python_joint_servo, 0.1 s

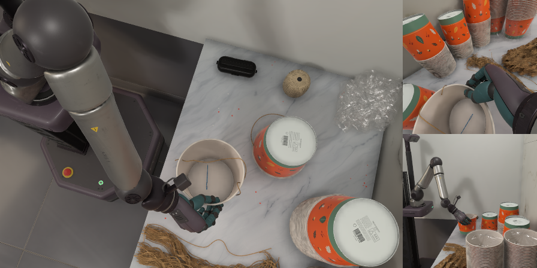R joints 8 38 -26 116 -51 -36 109, 566 -164 152, 51 50 -70, 59 -80 -14, 0, tips 15 38 124, 21 50 125, 4 50 125, -13 48 122, -27 48 110. Torso joints 660. Camera 536 -208 1018, -7 23 -97, 96 29 0
arm.servo_j([0.139, 0.672, -0.445, 2.025, -0.888, -0.623, 1.904])
arm.gripper.move(0.000)
arm.move_thumb(0.015, 0.038, 0.124)
arm.move_index(0.021, 0.050, 0.125)
arm.move_middle(0.004, 0.050, 0.125)
arm.move_ring(-0.013, 0.048, 0.122)
arm.move_little(-0.027, 0.048, 0.110)
torso.move(0.660)

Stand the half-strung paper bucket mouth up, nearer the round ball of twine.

arm.servo_j([-0.098, 0.609, -0.494, 2.191, -0.556, -0.585, 1.746])
arm.move_thumb(0.015, 0.045, 0.122)
arm.move_index(0.021, 0.047, 0.124)
arm.move_middle(0.004, 0.048, 0.124)
arm.move_ring(-0.013, 0.047, 0.122)
